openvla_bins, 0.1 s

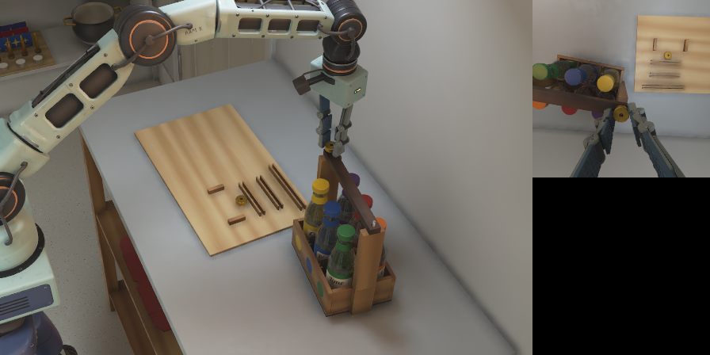R 131 -72 1605, -2 73 68, -70 -50 51, 25. Base. Camera 1309, 3 -73 -68

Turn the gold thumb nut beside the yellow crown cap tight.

128 128 128 129 108 110 66 128 128 128
